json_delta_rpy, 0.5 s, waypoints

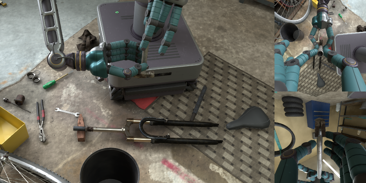R 489 -159 517, 14 99 0, -99 14 0, 30, tips 0 -30 232, 37 28 235, 0 28 235, -37 26 234. L 496 -146 714, -3 -34 -94, -100 10 0, 16, tips 0 24 231, 37 -125 231, 0 -20 234, -37 -124 232. Camera 1372 -421 1402, -62 18 -76, 20 98 7

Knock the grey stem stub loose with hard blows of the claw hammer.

{"right": {"position": {"x": 0.0, "y": -0.2, "z": 0.0}, "grip": 0.02, "thumb": {"thumb_x": 0.0, "thumb_y": 7.1, "thumb_z": 0.0}, "index": {"index_x": 0.0, "index_y": -9.2, "index_z": 0.0}, "middle": {"middle_x": 0.0, "middle_y": -9.3, "middle_z": 0.0}, "ring": {"ring_x": 0.0, "ring_y": -9.4, "ring_z": 0.1}}, "left": {"position": {"x": 0.0, "y": 0.1, "z": 1.7}, "grip": 0.01, "thumb": {"thumb_x": 0.0, "thumb_y": -18.3, "thumb_z": -6.7}, "index": {"index_x": 0.0, "index_y": 0.2, "index_z": 0.1}, "middle": {"middle_x": 0.0, "middle_y": 27.0, "middle_z": -12.0}, "ring": {"ring_x": 0.0, "ring_y": 0.3, "ring_z": 0.1}}}
